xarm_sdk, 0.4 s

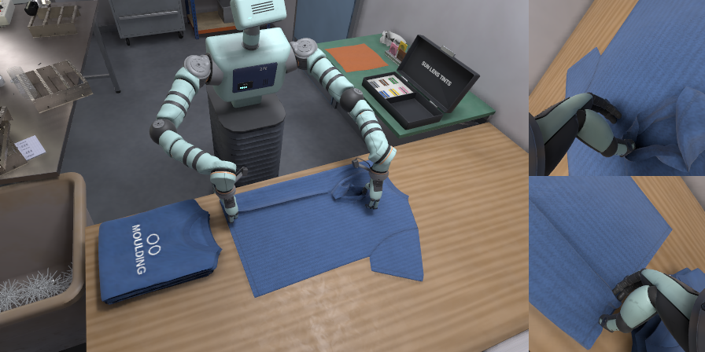R 589 -249 33, -50 0 -87, 87 0 -50, 37, tips 13 14 104, 18 64 105, 3 64 105. L 704 243 31, -33 6 -94, -93 16 34, 40, tips 13 -13 104, 17 -66 105, 4 -66 105. Base. Camera 1252 -393 985, -61 25 -75, 34 94 3
right.set_servo_cartesian([588.8, -248.9, 33.0, -149.9, 0.0, 90.1])
right.set_gripper_position(393)
right.move_thumb(13.1, 14.3, 104.1)
right.move_index(17.5, 64.2, 105.4)
right.move_middle(3.2, 64.2, 105.0)
left.set_servo_cartesian([703.5, 243.4, 30.7, 160.3, 0.0, -99.6])
left.set_gripper_position(419)
left.move_thumb(12.7, -13.4, 104.2)
left.move_index(17.5, -65.8, 105.0)
left.move_middle(3.6, -65.6, 105.1)
base.move(0.0, 0.0, 0.0)

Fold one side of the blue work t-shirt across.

right.set_servo_cartesian([599.9, -248.6, 41.1, -153.7, -0.2, 90.5])
right.set_gripper_position(395)
right.move_thumb(13.3, 13.6, 104.3)
right.move_index(17.5, 64.1, 105.5)
right.move_middle(3.2, 64.4, 105.1)
left.set_servo_cartesian([719.9, 247.3, 29.1, 168.8, 0.0, -99.0])
left.set_gripper_position(422)
left.move_thumb(12.7, -13.5, 104.2)
left.move_index(17.4, -66.1, 105.4)
left.move_middle(3.1, -65.8, 105.4)
